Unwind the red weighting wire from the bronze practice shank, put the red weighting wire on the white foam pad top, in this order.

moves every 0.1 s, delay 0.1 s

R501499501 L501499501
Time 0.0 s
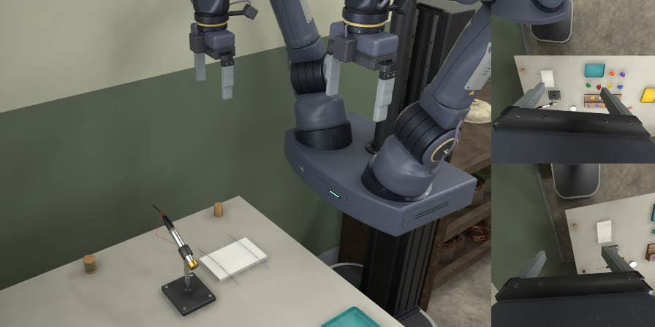C530 R486609514500600500551500414110e520551586 L549591453500600500551500414110e620550482

R501500501
R501501500500498499500
R501503498499496498500
R501505496499494497500
R502507494498491495500
R503508492497488494500
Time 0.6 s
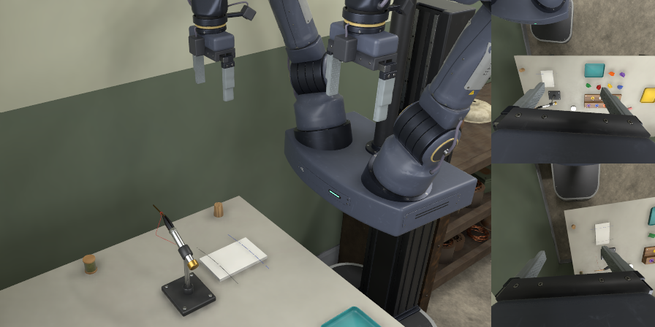C530 R487611513504600499557497418110e518552584 L549591453500600500551500414110e620550482

R503510490496486493500e493504491
R503512488495484492500e492505489
R503514487494482491500e490507488
R503515486492481491500e487509488
R502515484490480490500e486510488
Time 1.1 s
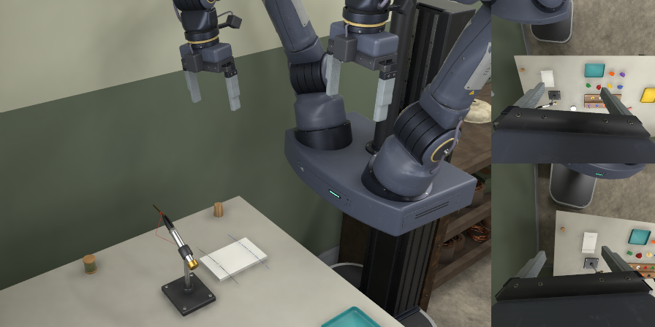C530 R488616507518598495575483436110e514555580 L549591453500600500551500414110e620550482

R502515483488479490500e484511488
R501517482486478490500e483512488
R500517480483477490500e482514488
R499516480481478491500e482516488
R498517480478479492500e481518489
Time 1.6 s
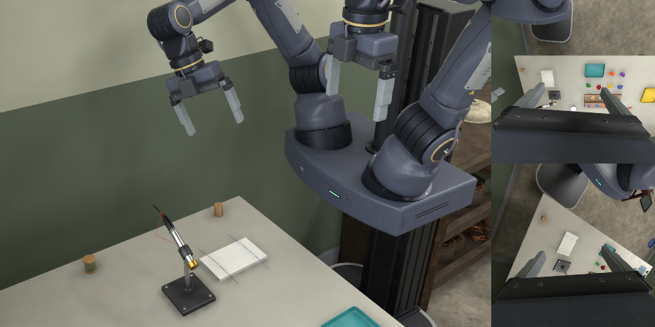C530 R488626496542589482588455482110e503563572 L549591453500600500551500414110e620550482

R496516480476480493500e480519491
R493515480474481494500e479520491
R492515480473483495500e479521492
R490515480471485497500e480523493
R488514482471488499500e481523495
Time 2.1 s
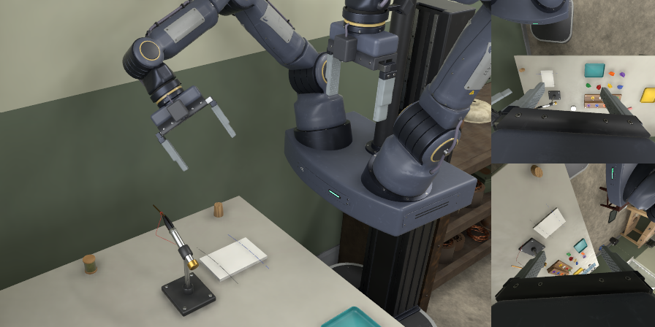C530 R484635485561570463579450535110e492574567 L549591453500600500551500414110e620550482

R485514483470490501500e481524496
R484513485471492502500e482524497
R483513486472495504500e483524498
R481512488473497505500e484524499
R480512490474499506500e485523500
